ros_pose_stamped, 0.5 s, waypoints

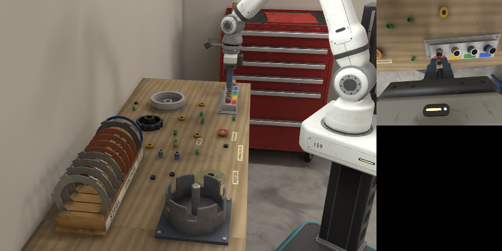R 111 -441 107, 1 -1 -100, -84 -54 0, 15. Base. Camera 1360 407 666, -69 -58 -44, -64 76 0
pose: {position: {x: 0.1108, y: -0.4408, z: 0.1073}, orientation: {x: 0.877, y: -0.481, z: 0.005, w: 0.000}}
gripper: {position: 0.0146}
base: {forward: 0.0000, left: 0.0000, turn_left: 0.000}

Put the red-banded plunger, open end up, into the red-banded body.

pose: {position: {x: 0.1113, y: -0.4414, z: 0.0942}, orientation: {x: 0.877, y: -0.481, z: 0.004, w: 0.002}}
gripper: {position: 0.0000}
base: {forward: -0.0001, left: 0.0000, turn_left: 0.000}
